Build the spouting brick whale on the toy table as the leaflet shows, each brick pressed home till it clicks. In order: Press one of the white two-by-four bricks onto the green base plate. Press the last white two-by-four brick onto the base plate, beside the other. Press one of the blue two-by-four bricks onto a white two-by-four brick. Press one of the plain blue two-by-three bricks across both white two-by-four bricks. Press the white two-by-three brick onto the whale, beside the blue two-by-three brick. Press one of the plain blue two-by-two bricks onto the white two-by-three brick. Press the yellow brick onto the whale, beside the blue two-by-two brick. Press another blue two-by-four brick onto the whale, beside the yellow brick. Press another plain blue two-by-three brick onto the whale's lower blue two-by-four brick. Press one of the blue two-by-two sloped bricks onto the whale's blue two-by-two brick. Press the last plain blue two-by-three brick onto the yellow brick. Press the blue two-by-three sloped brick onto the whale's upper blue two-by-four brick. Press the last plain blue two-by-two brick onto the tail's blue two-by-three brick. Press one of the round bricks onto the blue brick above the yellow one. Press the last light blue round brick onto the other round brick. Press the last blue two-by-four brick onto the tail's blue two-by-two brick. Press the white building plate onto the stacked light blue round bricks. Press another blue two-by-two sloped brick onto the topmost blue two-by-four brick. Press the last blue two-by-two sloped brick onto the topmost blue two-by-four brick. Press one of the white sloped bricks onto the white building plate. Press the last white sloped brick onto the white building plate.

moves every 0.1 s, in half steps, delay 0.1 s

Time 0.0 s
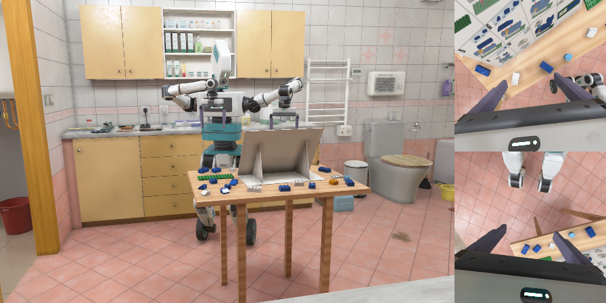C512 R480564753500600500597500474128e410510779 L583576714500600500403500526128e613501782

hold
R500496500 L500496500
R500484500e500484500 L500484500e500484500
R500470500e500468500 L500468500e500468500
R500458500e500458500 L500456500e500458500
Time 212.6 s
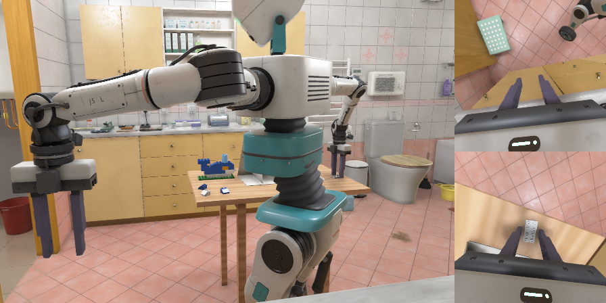C512 R645621665499600500536500407046e637504608 L419579396500600500599500513046e492499385

R500500500500500500460
hold
hold
R498498501
R498488501
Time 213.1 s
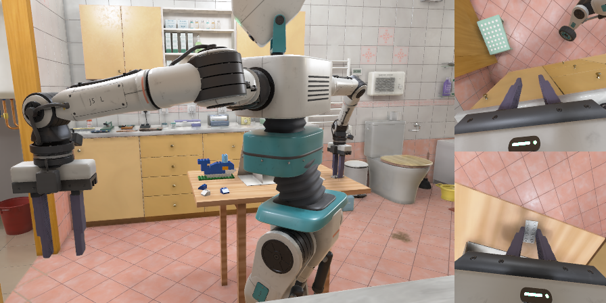C512 R645621665500600500536500407031e637505608 L419579396500600500599500513046e492499385

R501474502
R502458508
R497442520e512488484
R499424535500502500500e508490489
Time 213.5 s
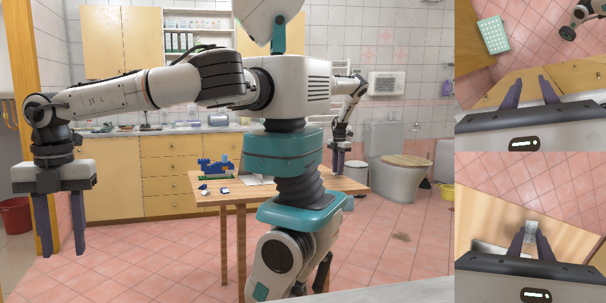C512 R645615666500600500536500407031e639502606 L419579396500600500599500513046e492499385

R499412551500504500500
R496406564
R487404571499504498500
R469408572
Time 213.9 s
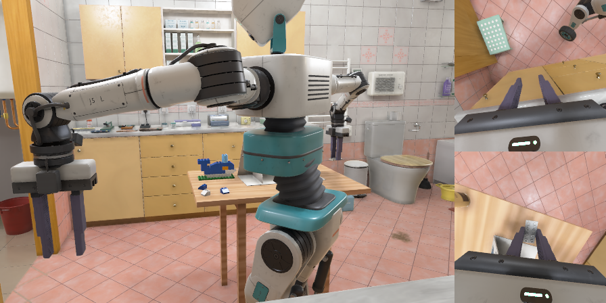C512 R645596676499600500535500406031e638500607 L419579395500600500599500513046e492498385

R447418570500504500500
R424434561
R402452550502504499500
R389468539502504499500
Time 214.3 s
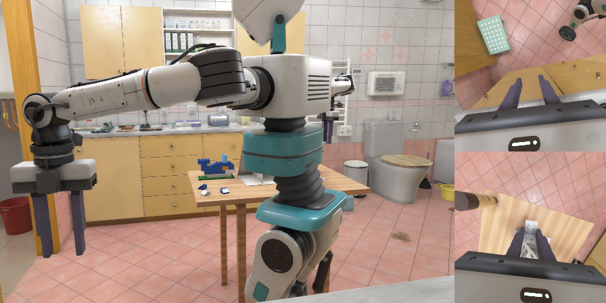C512 R634578691499600499532500405031e628502617 L419579396500600500599500513046e492499385

R380480527500504500500
R376492516
R374500508500502500500
R376504503500504500500
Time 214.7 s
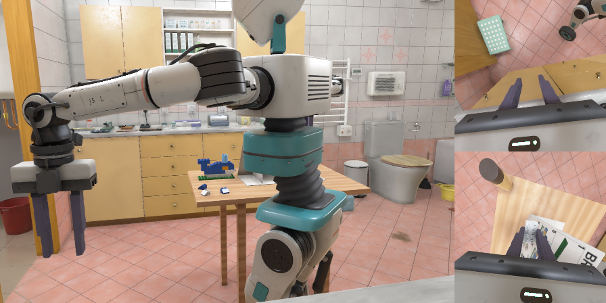C512 R609573697500600500529500404031e620504623 L419579396500600500599500513046e492499385

R375506498
R377510493499504503500
R377514488e454506521
R378516486501504502500e450504521
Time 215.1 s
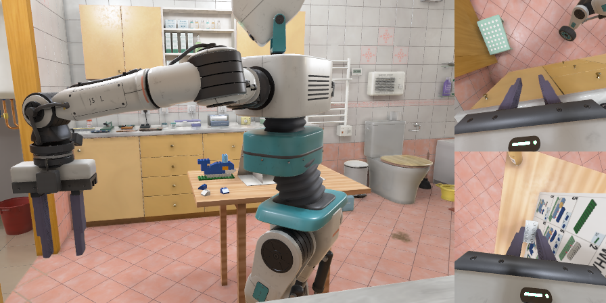C512 R582574697500600500526500404031e610506628 L419579396500600500599500513046e492499385

R378514483500504500500
R380516477500504500500
R382518476500504500500
R381518475
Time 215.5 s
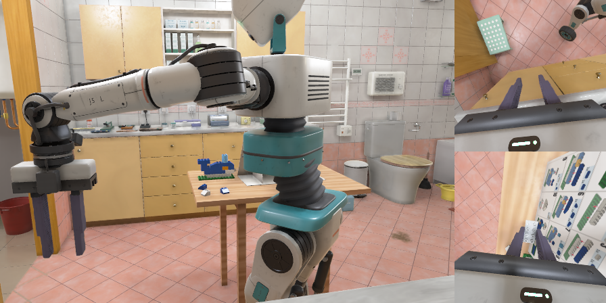C512 R555578694500600500523500403031e598508633 L419579396500600500599500513046e492499385

R382518472501504502500
R382518469501504502500
R384516464500504500500
R385514461
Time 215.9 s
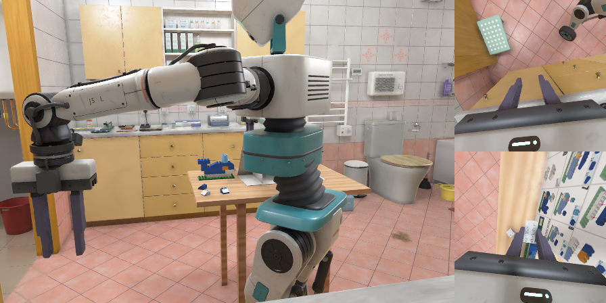C512 R528582688500600500521500402031e582511635 L419579396500600500599500513046e492499385

R390512458500504500500
R405508457
R423504460501502502500
R450504471
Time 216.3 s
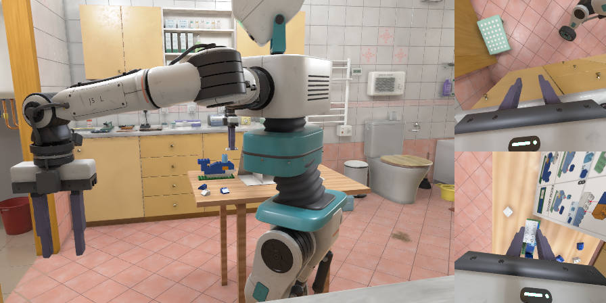C512 R505584679501600500518500402031e564513633 L419579396500600500599500513046e492499385

R471504482
R488504491
hold
hold
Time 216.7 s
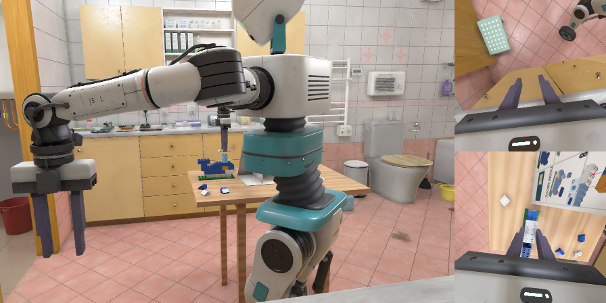C512 R497585675500600500518500402031e559513632 L419579396500600500599500513046e492499385

hold
R502510499500504500500
R502520499
R502522499500502500500
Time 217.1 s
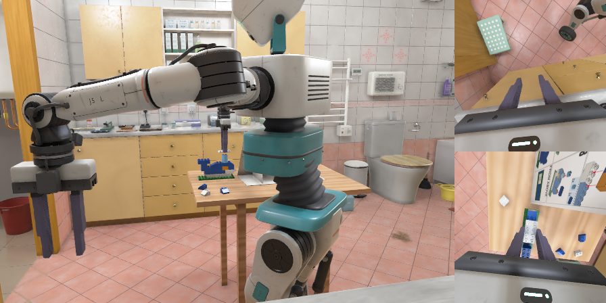C512 R497587674500600500516500401031e559514632 L419579396500600500599500513046e492499385

R500518500
R500514500
R499512498
R501516497499500498500
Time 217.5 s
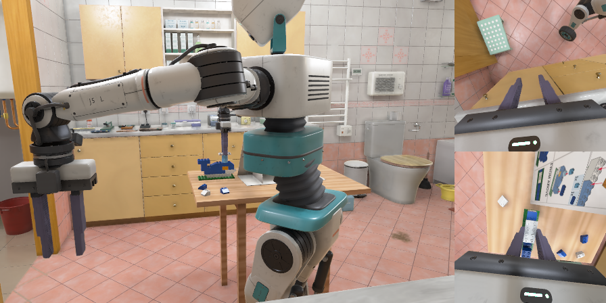C512 R497589674500600500516500401031e559515632 L419579395500600500599500513046e492499385

R501520497
hold
hold
R502508499
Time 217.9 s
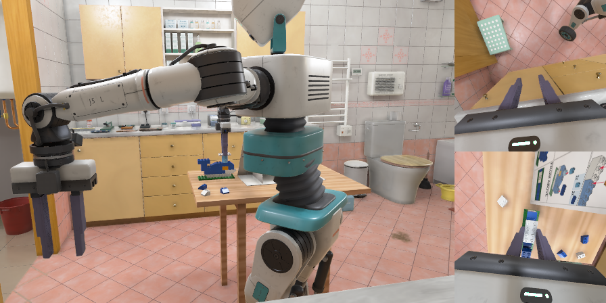C512 R497590674500600500516500401031e558516632 L419579395500600500599500513046e492499385

R500502500500500500516
R500500500
hold
hold
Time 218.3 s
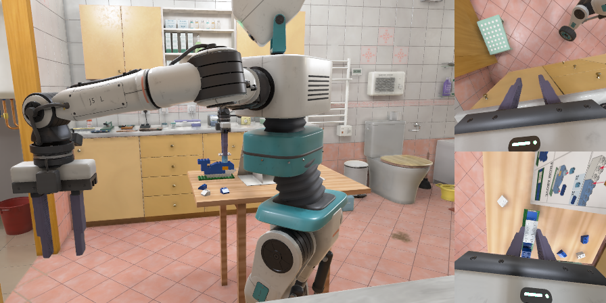C512 R497590674500600500516500401031e559516632 L419579396500600500599500513046e492499385

hold
hold
R500498500 L500498500
R500490500 L500490500
R500480500 L500478500
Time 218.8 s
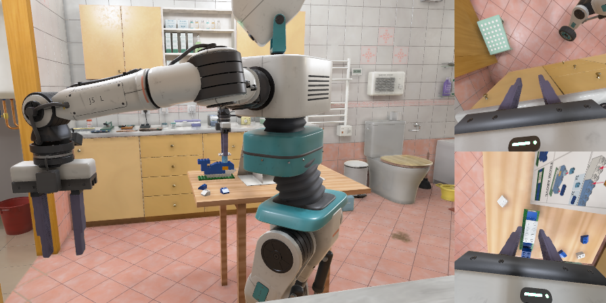C512 R497590674500600500516500401047e559516632 L419578396500600500599500513046e492499385

R500468500 L500460500
R500458500 L500442500
R500462500 L500434500e500500500
R502476499 L500436500
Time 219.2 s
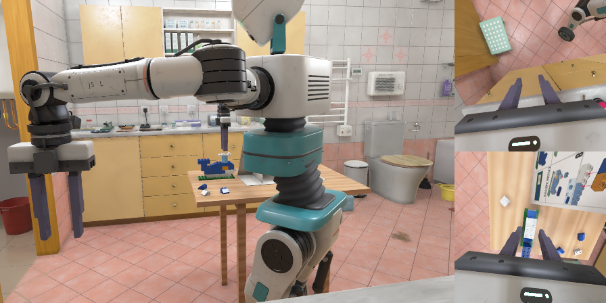C512 R497582674500600500516500401047e560513633 L419568396500600500599500513046e493497385

R500488500 L500452500
L502470499
L500488500
hold
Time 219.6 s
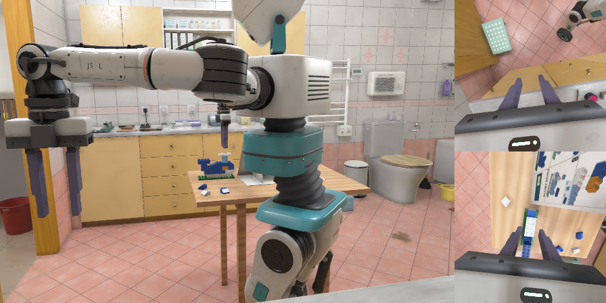C512 R497580674500600500515500401047e560512633 L419559395499600500599501513046e493497385

L500500500
L500500500
B501500500
B510500497
B525500492
B539500488
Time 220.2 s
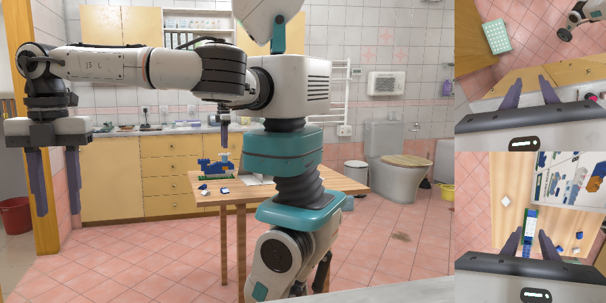C512 R497580675500600500515500401047e559512634 L418559396499600500599501513046e492497386

L496502505499500498500 B545499486
B543499487
L502498499 B532500490
B515500496
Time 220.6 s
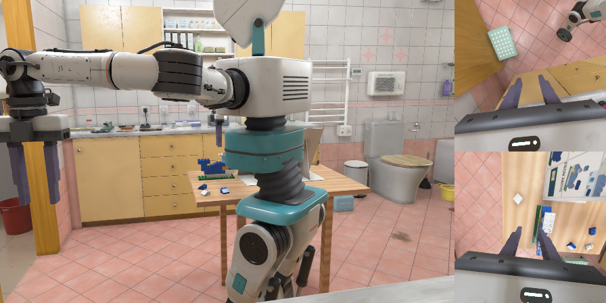C512 R489580689500600500511500401047e550512644 L399559414500600500600500509046e473497400

B502500507
B498500524
R499498498 L503500496 B498500541
L499502498 B500500554
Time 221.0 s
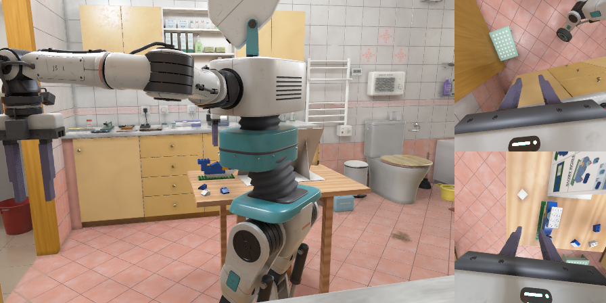C512 R482580690500600500514500401047e544512647 L399558413500600500599500511046e472497401

B500500560
R499500498 L502500499 B500500560
R500500500 B500500553
B501500540
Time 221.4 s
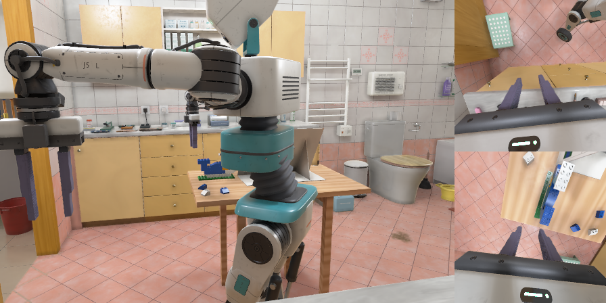C512 R452580678500600500531500405047e521512647 L419559390500600500596500528046e494497392

B501500522
R502500503 L497500504
R504500503
hold
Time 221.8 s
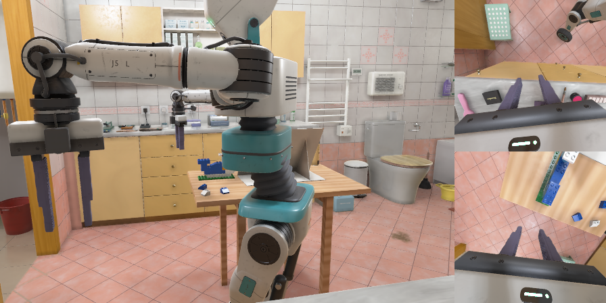C512 R440580671500600500538500408047e510512645 L429559382500600500593500536046e504497389

hold
hold
R509502491500498500500
R519504480500494500500
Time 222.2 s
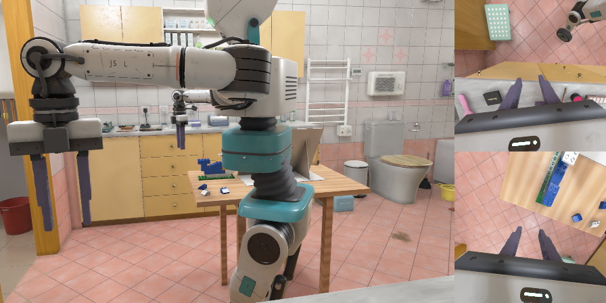C512 R440580671500600500538500407047e511512646 L429559382500600500594500535046e503497389

R533508465500482500500
R545516450500468500500
R560524435500452500500
R571532422499440498500
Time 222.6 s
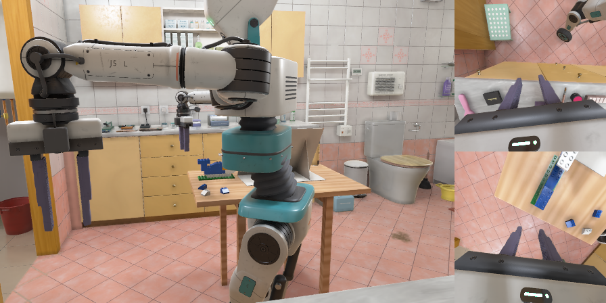C512 R447582664500600501550501414047e521513650 L429559382500600500594500535046e503497389

R578538413497434499500
R581540411497430499500
R583542411499430498500
R582546409499430498500
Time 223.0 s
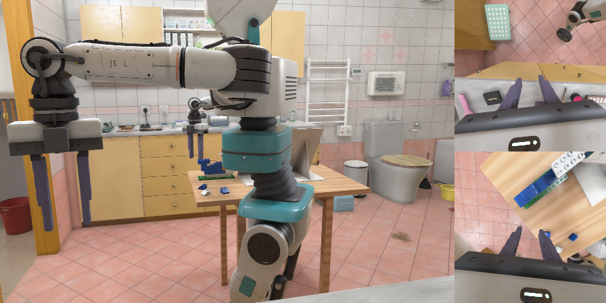C512 R463590646499600501585501447047e538515653 L429559382500600500593500535046e503497389

R580548410497428499500
R580546412497428499500
R579544415499432498500
R572542419499438498500e518504499
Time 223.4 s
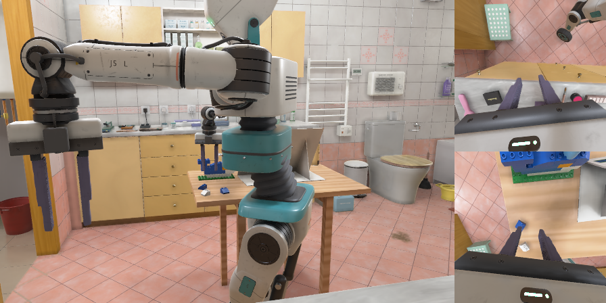C512 R481600626499600501600501499047e549516653 L429559382500600500594500535046e503497389

R559538433499448498500
R545534450497458499500
R530528467497470499500
R516520484500482500500
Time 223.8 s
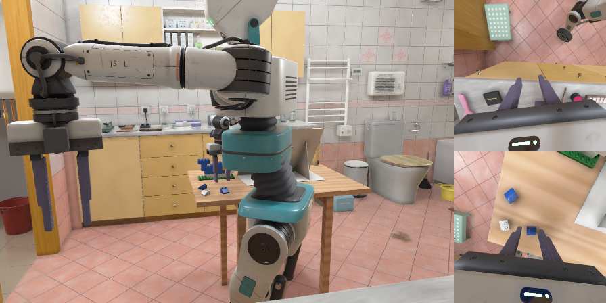C512 R494609611500600500592500539047e552518653 L429559382500600500594500535046e503497389

R505510493
hold
hold
hold
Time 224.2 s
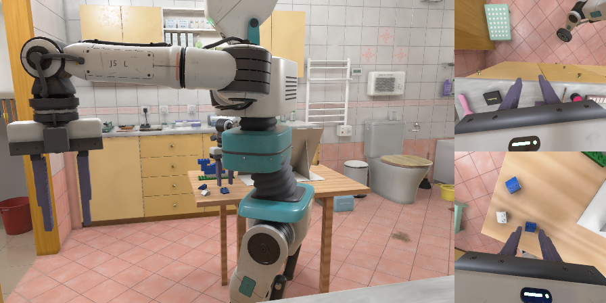C512 R496611608500600500589500547047e552519653 L429559382500600500593500535046e503497389

hold
R500510500
R500522500
R500530500
R498530501
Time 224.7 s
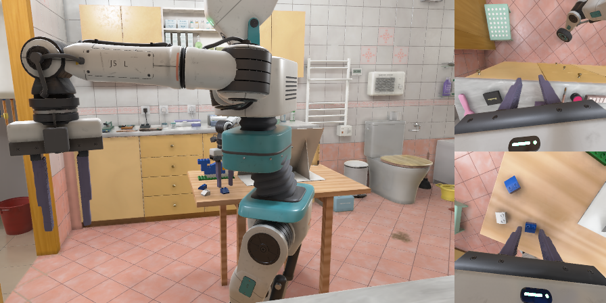C512 R496614608500600500589500546047e551520652 L429559382500600500593500535046e504497389

R500524500
R501516502500500500460
R500508500500500500460
R500504500500500500460
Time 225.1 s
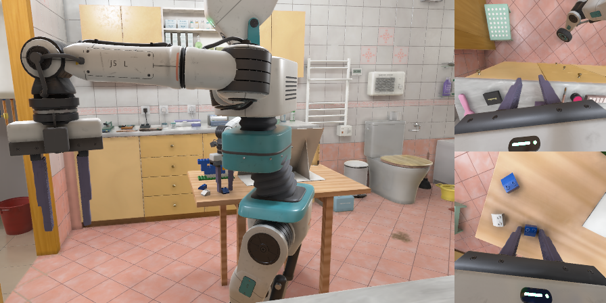C512 R496619609500600500589500546047e550522652 L429559382500600500593500535046e503497389

R500500500
hold
R500500500500500500469
R500498500
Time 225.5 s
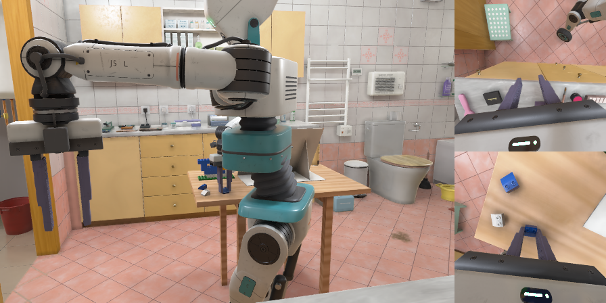C512 R496619608500600500589500546030e550522652 L429559382500600500593500535046e503497389

R500488500
R498476501
R497468506
R492466518500496500500
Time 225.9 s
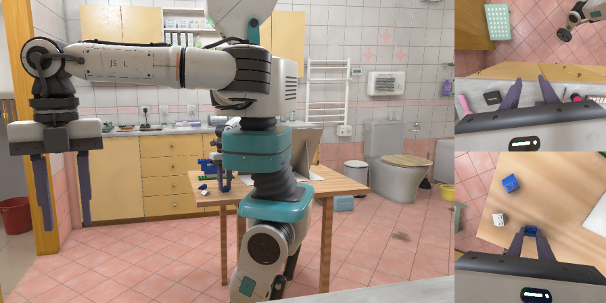C512 R496617608500600500589500546030e551521652 L429559382500600500594500535046e503497389

R481464536500486500500
R470464558500474500500
R460458577499458498500
R454450590500446500500
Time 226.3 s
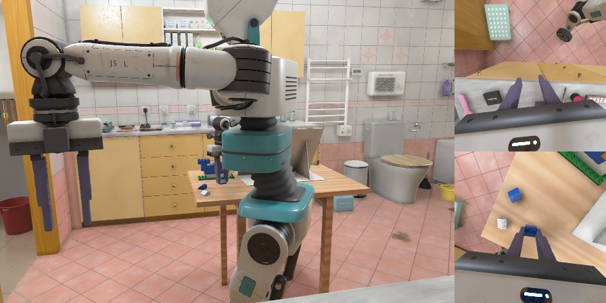C512 R492609616500600500583500556030e553517653 L429559382500600500594500535046e503497389

R450446596500440500500
R450446599502436499500
R448448600503436501500e477480504
R446450601501436502500e470482503
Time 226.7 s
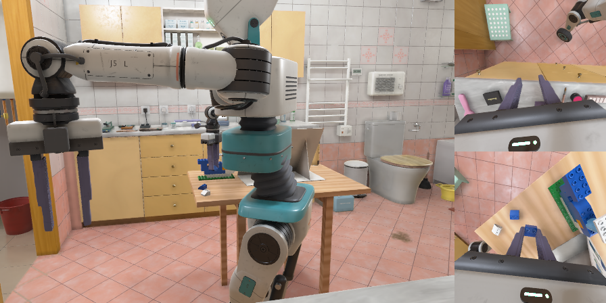C512 R482597637501600500552500586030e553513654 L429559382500600500593500535046e504497389

R447454603500436500500
R451466598502440499500
R457480583503450501500
R466496567503460501500
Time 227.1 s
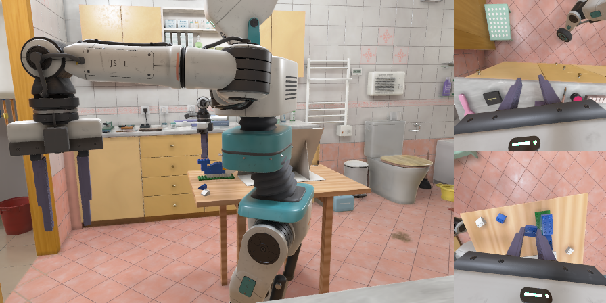C512 R471587659501600499507501600030e544510654 L429559382500600500593500535046e504497389

R478508542503472501500
R489516522503484501500
R498512508
R501504502501498502500
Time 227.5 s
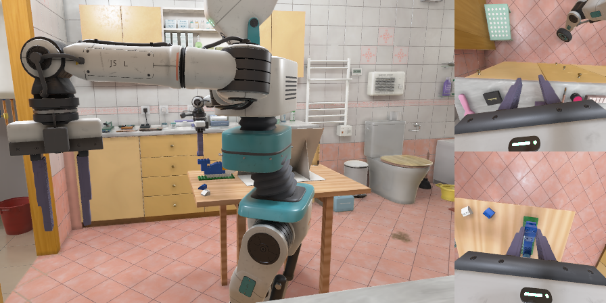C512 R466588669501600500485500599030e538511654 L429559382500600500594500535046e504497389

hold
hold
R502512499499500498500
R502522499
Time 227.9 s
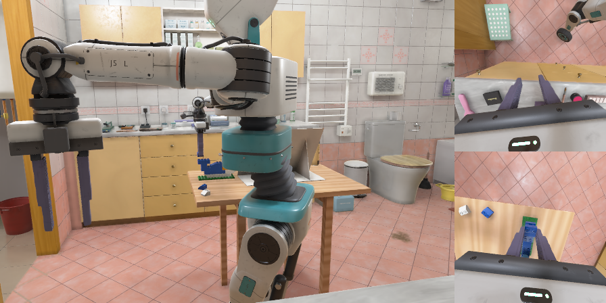C512 R466589670500600501484499599030e539511654 L429559382500600500593500535046e504497389

R502522499
R500516500
R500512500
R502512499
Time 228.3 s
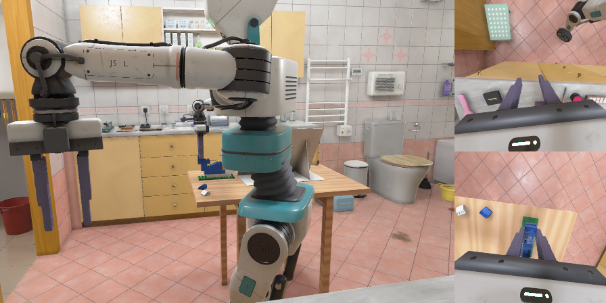C512 R466593669500600500484500599030e538513653 L429559382500600500593500535046e504497389

R503516498499500498500
R505520497
hold
hold
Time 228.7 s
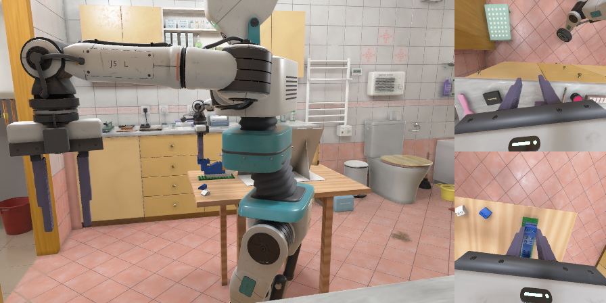C512 R466593669500600501485499599030e538513653 L429559382500600500593500535046e504497389

R502506499
R500496500
R497494499498500501500
hold
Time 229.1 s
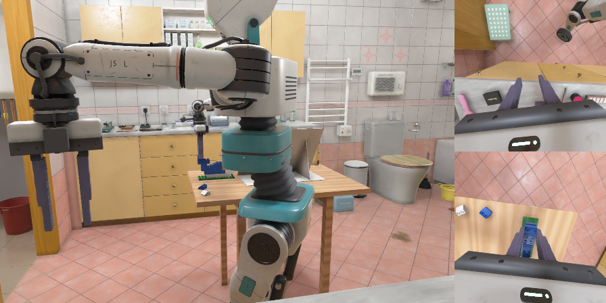C512 R466593670501600500485500599030e538513653 L429559382500600500594500535046e504497389

R499502498
R500510500
R502512499
R502510499501500497500
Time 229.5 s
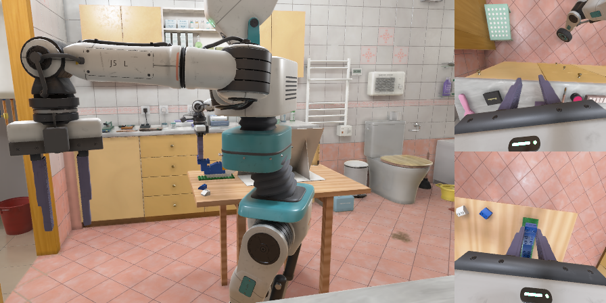C512 R465593669500600500485500599030e538513653 L429559382500600500594500535046e504497389

R503514498
R503516498
hold
R505512497
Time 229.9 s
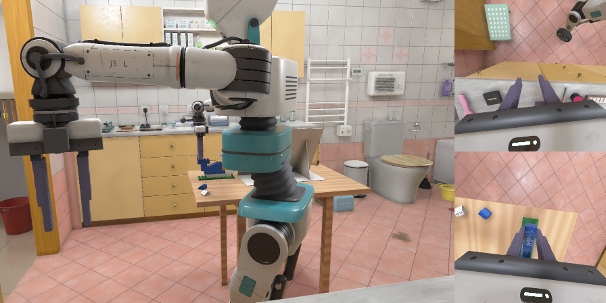C512 R465594669500600501485500599030e537513653 L429559382500600500593500535046e504497389

hold
hold
R505516497497500499500
R505520497
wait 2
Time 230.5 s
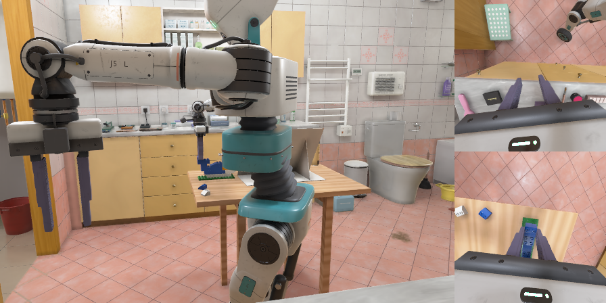C512 R465594669500600500485500599030e537513653 L429559382500600500594500535046e504497389

R507524496
R507528496496500497500
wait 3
R503514498497500499500
R500502500500500500512
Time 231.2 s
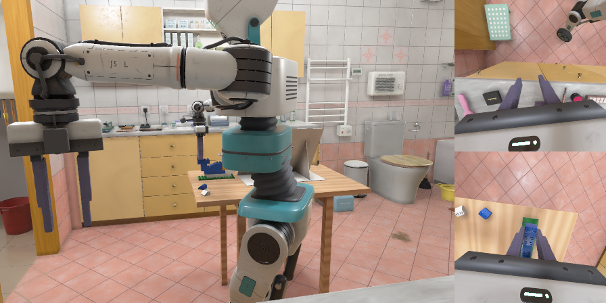C512 R465594669500600500485500599030e537513653 L429559382500600500594500535046e504497389

R500500500
hold
hold
R500498500
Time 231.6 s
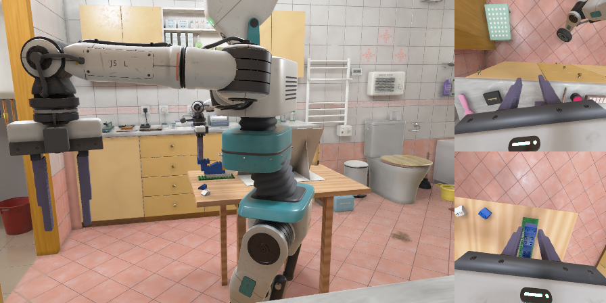C512 R465594669501600500485500599042e537513653 L429559382500600500593500535046e504497389

R500486500
R498474501
R497468499
R495470498
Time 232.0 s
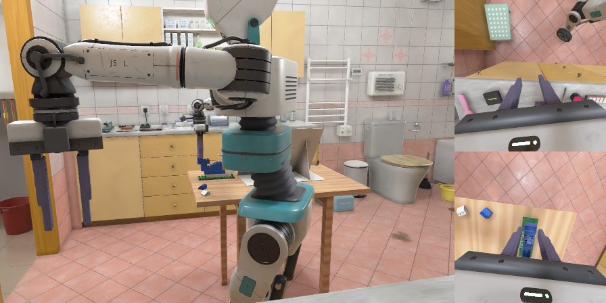C512 R465591669500600500485500599042e538512653 L429559382500600500593500535046e504497389

R497482499
hold
hold
R500500500500500500460
R500500500500500500460
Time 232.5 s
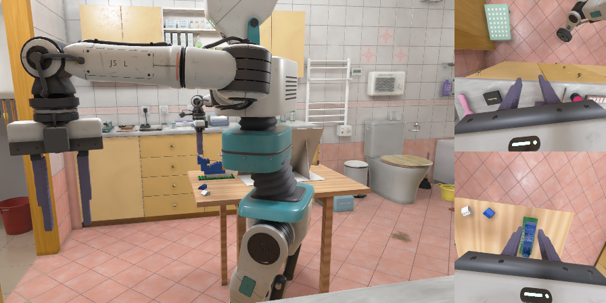C512 R465587669500600500485500599042e538511654 L429559382500600500594500535046e503497389

R500500500500500500460
hold
hold
R500500500500500500479
hold
